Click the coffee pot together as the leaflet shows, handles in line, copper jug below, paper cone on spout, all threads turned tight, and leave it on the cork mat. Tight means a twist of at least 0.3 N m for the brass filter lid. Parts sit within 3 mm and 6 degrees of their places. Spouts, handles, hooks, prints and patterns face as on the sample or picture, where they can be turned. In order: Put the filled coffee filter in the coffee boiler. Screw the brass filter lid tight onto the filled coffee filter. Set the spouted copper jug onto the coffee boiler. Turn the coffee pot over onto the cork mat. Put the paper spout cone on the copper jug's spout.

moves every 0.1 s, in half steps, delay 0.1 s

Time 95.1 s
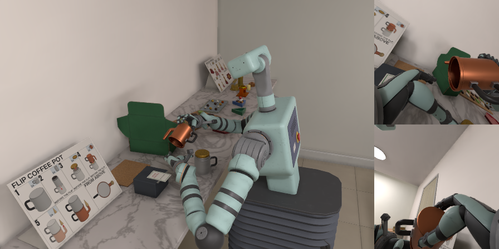C524 R493650575475528407443418490068t512498605i518578607m502579605e576685649 L487676556537518591593495464081t513514602i518411604m504407604e510682438

R514494492534484498500 L559568509505512506500
R514496492534484498500 L553564511502510505500
R515494493532484499500 L547550521500508504500
R515494493532484499500 L537532529
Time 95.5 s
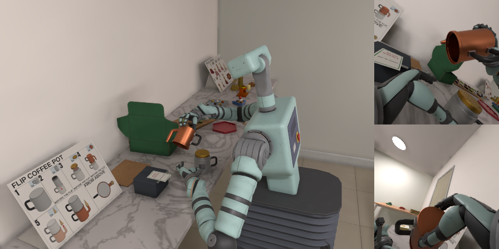C524 R496651573488554417445427460068t512498605i518579607m503579605e569666660 L501692560543516589590500456081t513514602i518411604m504407604e521691440

R515496495532484499500 L526516534
R514498496532484499500 L518506531500502500500
R514498498533484501500e475438509 L510500517
R515500500533484501500
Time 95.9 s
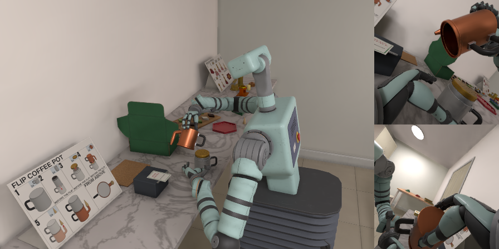C524 R500652573498574432451440436068t512498605i518579607m503579605e564652663 L505695566544516588589501455081t513514602i518411604m504407604e523696446

R518502501534484502500
R520504504534484502500
R522508510534484502500
R522512514533484505500
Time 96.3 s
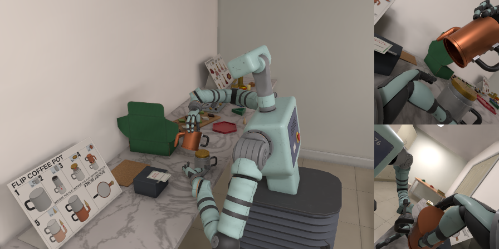C524 R504655575504589454461459418068t512498605i518579607m503579606e561642664 L505695566544517588589501455081t513514602i518411604m504407604e523696446

R521510517534486507500
R522508514534486507500
R522504510534486507500
R520498506535486504500
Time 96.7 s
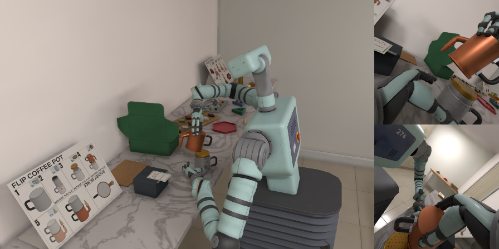C524 R508658579503598478472480406068t512498605i518579607m503579606e559634663 L505695566544517588589501455081t513514602i518411604m504407604e523696446

R521494502535488504500
R520496500532490503500i497488501m502486499
R513510499519492503500
R506524499
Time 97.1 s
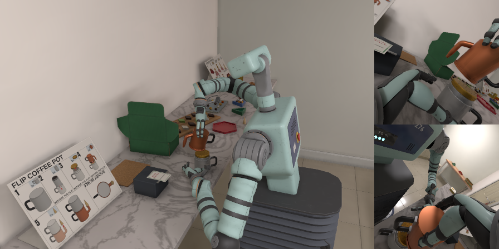C524 R511659580501600500480500402068t512498605i517579607m503579606e555627661 L505695566544517588589501455081t513514602i518410604m504407604e523696446

R504518500
hold
hold
hold
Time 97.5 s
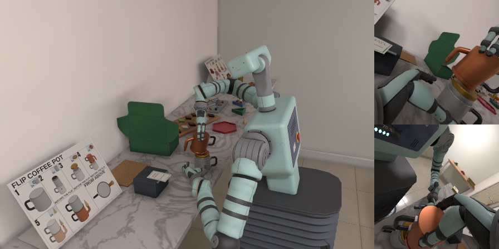C524 R512662580501600500481500402068t512498605i517579607m503579606e556629661 L505695566544517588589501455081t513513602i518410604m504407604e523696446

hold
hold
Rt500525501
hold
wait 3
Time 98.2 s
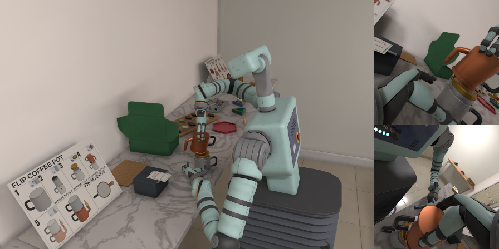C524 R512662580501600500481500402069t512498605i517579607m503579606e556629661 L505695566544517588589501455081t513513602i518410604m504407604e523696446

hold
R500498500497500493500
R500500500493500484500
R501500502491500480500
R501500502489500481500
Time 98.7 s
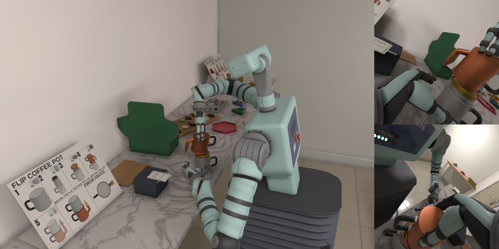C524 R512662580511599496481498402069t512498605i517579607m503579606e554630661 L505695566544517588589501455081t513513602i518409604m504407604e523696446

R503500501491500484500
R503500501494502487500
R502498499497500493500t499525501i499488502
hold
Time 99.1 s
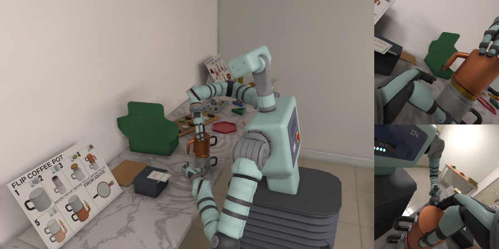C524 R512663581521597490480495402069t512498605i517580607m503579606e554632661 L505695566544517588589501455081t513513602i518409604m504407604e523696446

hold
hold
R503502501499502494500
R503508501498502490500
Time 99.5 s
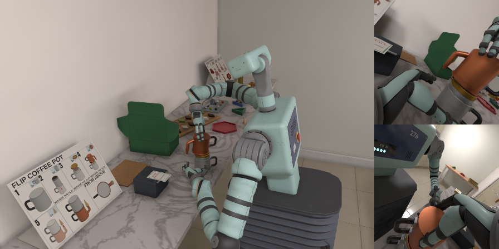C524 R512664581523597490479495402069t511498605i518579607m503579606e554632660 L505695566544517588589501455081t513513602i518409603m504407604e523696446

R502516499497500493500
R502522499
R502522499
R503518501t502526501m501487499
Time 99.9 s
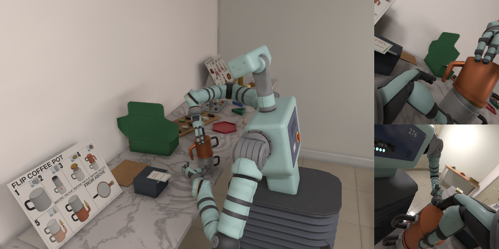C524 R512668580527596488479494402069t511497605i518579607m504579606e553636660 L505695566544517588589501455081t513513602i518409603m504407604e523696446

R502508499
R502500499
hold
hold
R505494498502494504500
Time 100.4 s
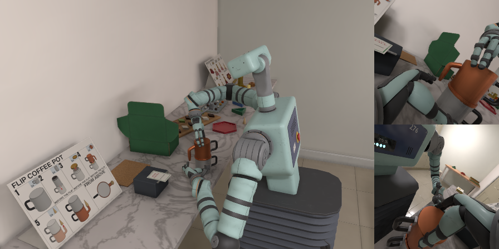C524 R512670581526596488479494402069t512497605i518579607m503579606e554637660 L505695566544517588589501455081t513514602i518409603m504407604e523696446

R506494499502486505500
R506496499500486504500
R505496498499488503500
R504496498
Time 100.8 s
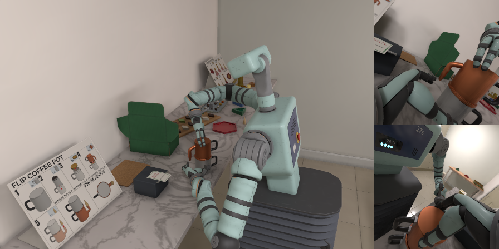C524 R513670581525597491488494401069t512497605i518579607m503579606e552637660 L505695566544517588589501455081t513514602i518409603m504407604e523696446

R502496499501498502500
hold
hold
R504498500t503526501 L504502500
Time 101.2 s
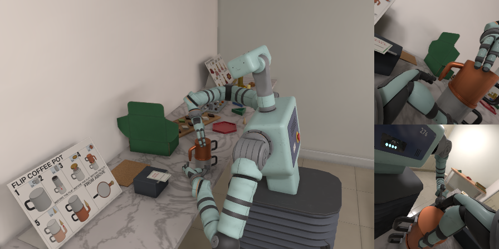C524 R513670581524597492490494401069t512497605i518579607m503579606e552637659 L505695566544517588589501455081t513514602i518409603m504407604e523696446

R504500500499498498500 L505506502500498500500
R502502499 L506506504500496500500
R502502499 L505506502
R502504499 L505506502500498500500
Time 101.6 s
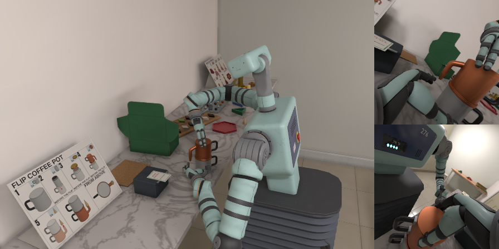C524 R513671581525596492491494401069t513497605i518579607m503579606e552638659 L505697567543517589590501457081t513514602i518409603m504407604e526698447

R502506499 L505506502
R502508499t500526501 L507508501500496500500
R502512499 L509508505500494500500
R503514501 L518504516498488501500i500499499
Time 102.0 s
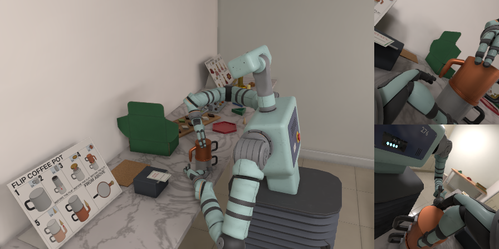C524 R513672580525596491491493401069t514497605i518579607m504578606e552639659 L506699567541516590591500459081t513514602i518409603m504407604e531700449

R503516501 L524500524498482501500
L516498517500488500500
R502512499 L505496506500496500500
Rt499525500
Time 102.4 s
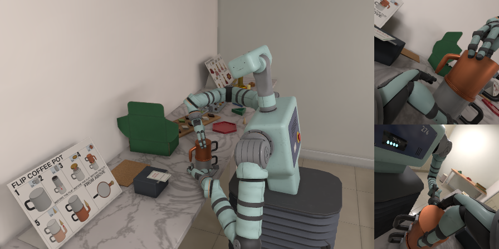C524 R513672581525596491491493401070t514498605i518580607m504579606e552639659 L510700571532517593594500467081t513514602i518411604m504407604e543706455

Rt500529500i499486501m500490499
hold
hold
R502512499
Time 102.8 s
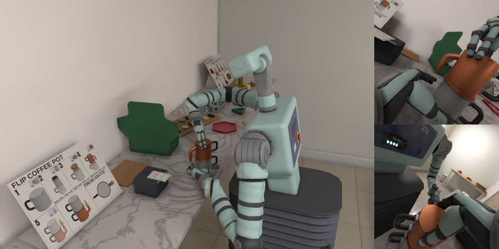C524 R513673581525596491491493401069t514498605i518580607m504579605e552639659 L510700571532517593594500467081t513514602i518411604m504407604e543706455

R502516499
R502520499
R502520499
R502520499
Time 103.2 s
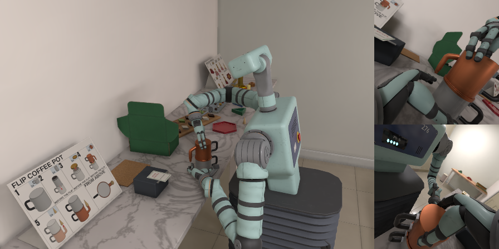C524 R513673581525597491491493401069t515498605i519580607m504580605e552640659 L510699571532517593594500467081t513514602i518411604m504407604e543705455

hold
hold
hold
R502518499
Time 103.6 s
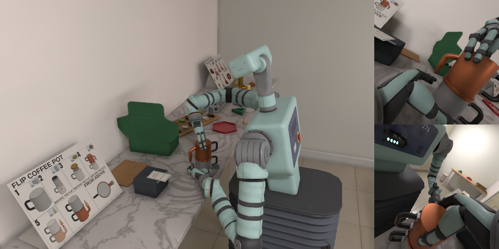C524 R513674581525597491491493401069t515499605i519581606m503580605e552640659 L510699571532517593594500467081t513514602i518411604m504407604e543706455

R502522499
R500522500
R500522500
hold
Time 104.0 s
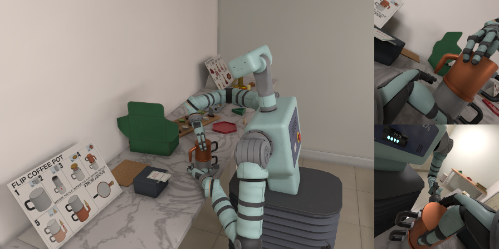C524 R513676581524597491491493401070t515499605i520583606m503581605e552641659 L510699571532517593594500467081t513514602i518411604m504407604e543706455

hold
hold
R502520499
R502524499
R500526500
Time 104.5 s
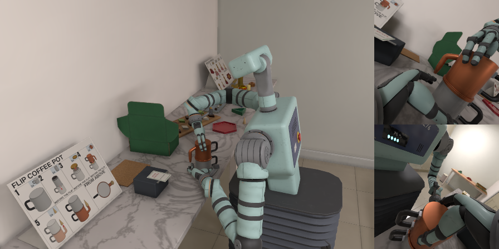C524 R513676581524597490491492401071t515499605i520584605m503581605e553642659 L510699571532517593594500467081t513514602i518411604m504407604e543706455

R500526500
hold
hold
hold
R503508501 L506498517
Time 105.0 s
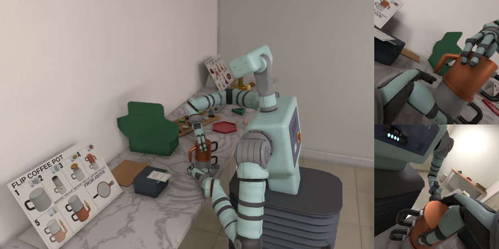C524 R513677581524597490491492401071t516499605i520586605m503581605e553642659 L510699571532517593594500467081t513514602i518410604m504407604e543706455

R505498502502500499500 L512496536
R505498502 L514494537
L513492529
R504500498503500501500 L510492517
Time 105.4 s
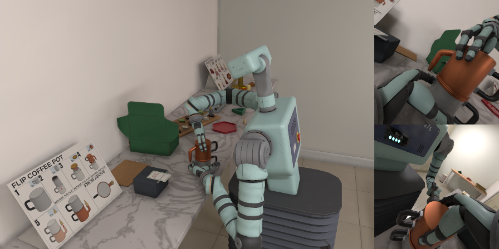C524 R514676581524596490491492401071t514500605i519585605m503581605e553642660 L512699578532517593594500467081t513514602i518410604m504407604e546709464

Rt501526500 L507492510
L504496505i500498499
R502500499 Li501499498
Li501499498
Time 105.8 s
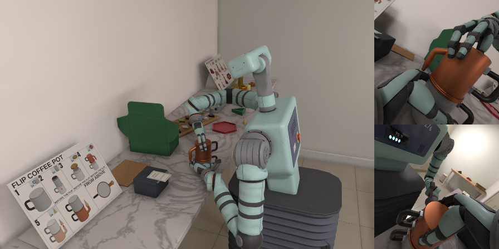C524 R514676581524597490491492401071t514500605i519585605m503581605e554642660 L513698580532517593595500467081t513514602i518409603m504407604e547709465

Lt500497501i500502500m500503501
Lt500495502i500502501m500505501
Lm500505501
Lm500504501
Lt500498501m500504500
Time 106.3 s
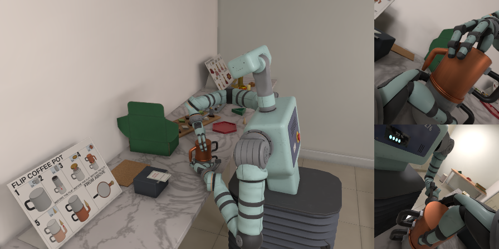C524 R514676581524597490491492401071t514500605i519585605m503581605e554642660 L513698580532517593594500467081t513509603i518410604m504412605e547709465

Lm500503500
Lt500498501
Lt500494501i500503501
Lt500486503i500508503m500504501
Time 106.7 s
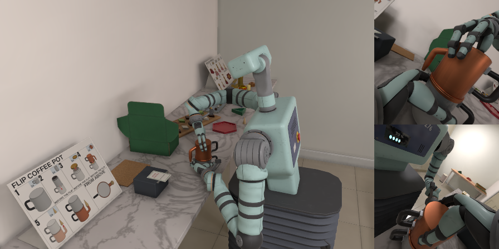C524 R514676581524597490491492401071t514500605i519585605m503581605e554642660 L513698580532517593594500467081t513507604i518410604m504415605e547709465

Lt500477503i500514504m500507501
Lt501470501i499519504m500511500
Lt501474500i499519504m500511500
Lt500477500
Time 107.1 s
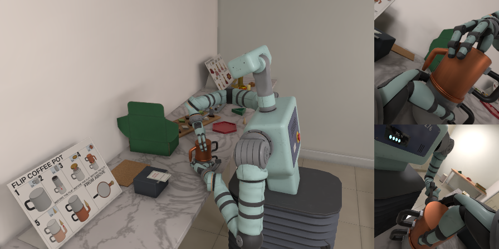C524 R514676581524597490491492401071t515500605i519585605m503581605e554642660 L513698580532517593595500467072t513500606i517413605m504417605e547709465

L503498501t500476500i500519503
Lt502460496i499528503m500515500
Lt502458495i499528502
Lt502458495m500516499
Lt502458495
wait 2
R501482497 L499480498
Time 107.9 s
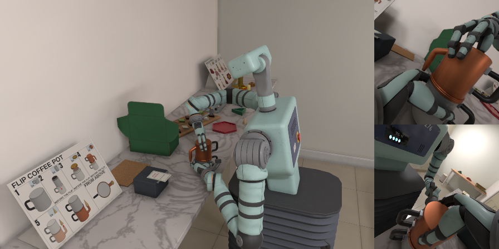C524 R514676581524597490491492401071t515500605i519585605m503581605e554642660 L513698580532517593595500467070t513500606i517417606m503418606e547709465

R499464494502500504500 L493460494502500504500e484500503
R490454483503498512500 L478452486505498511500e471496493
R478456470506496519500 L464454474506496517500e460492483
R471460465509496520500 L456456469507496521500
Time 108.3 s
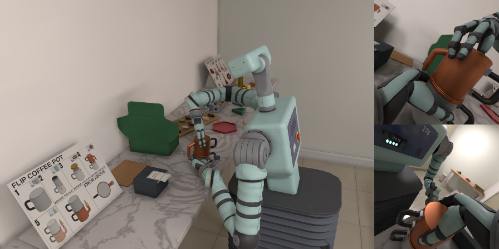C524 R511668578516598492493493400070t515500605i519585605m502581605e550637658 L508690578529518594595508469070t511500606i517417606m503418606e542709464

R470462467509496520500 L452456471507496521500
R470464472507494521500 L452458476507496521500
R473466475506494524500 L453458479509496525500
R474466476508496527500 L452458482508496527500
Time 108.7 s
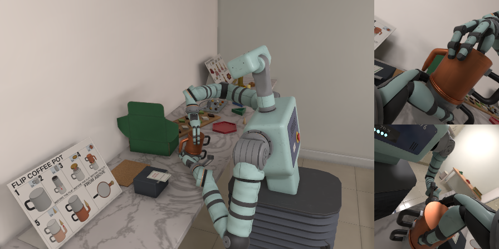C524 R503661571500600498497498400070t515500605i519585605m502581605e543631653 L496681572523517596593526473070t511500606i516417606m503418605e532706459

R474466481509496529500 L452456486508494527500
R476466485509494529500 L451456489509494529500
R477468488509494531500 L453456493508494532500
R477470493508494533500 L453456497508494532500
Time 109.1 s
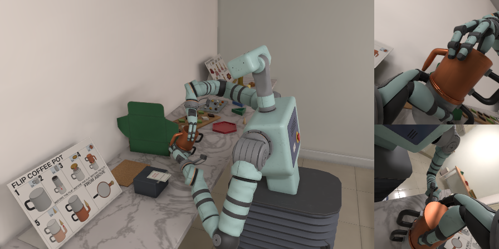C524 R496654568477597504501504400070t515500605i519585605m502581605e540627650 L485672570516515598585547479070t511500606i517417606m503418606e523703458

R478470499508494533500 L454454501508494533500
R477472503508494533500 L454452505507494536500
R477474508507494536500 L455454507507494534500
R478478510507494536500 L457456511507494534500
